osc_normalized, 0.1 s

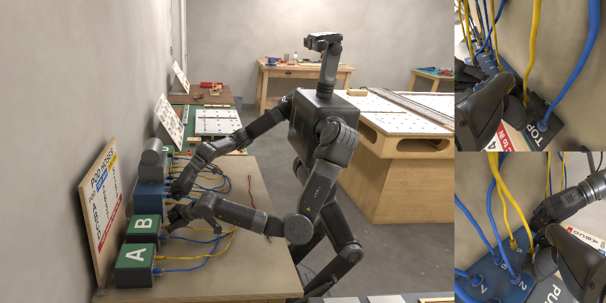R 591 57 96, 81 -19 -55, -3 93 -36, 3, tips 20 34 106, 19 58 107, 6 46 62, -10 43 56, -22 42 51. L 596 213 33, 82 19 -54, 2 94 35, 0, tips 18 -36 104, 19 -56 107, 7 -45 62, -10 -43 56, -22 -42 51. Base. Camera 483 1093 784, -10 -90 -43, -99 9 5

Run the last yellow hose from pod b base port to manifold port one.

[0.000, 0.000, 0.000, 0.000, 0.000, 0.000, 1.00, 0.000, 0.000, 0.000, 0.000, 0.000, 0.000, 0.000, 0.000, 0.000, 0.000, 0.000, 0.000, 0.000, 0.000, 0.000, 0.000, 0.000, 0.000, 0.000, 0.000, 0.000, 1.00, 0.000, 0.000, 0.000, 0.000, 0.000, 0.000, 0.000, 0.000, 0.000, 0.000, 0.000, 0.000, 0.000, 0.000, 0.000, 0.000, 0.000, 0.000]
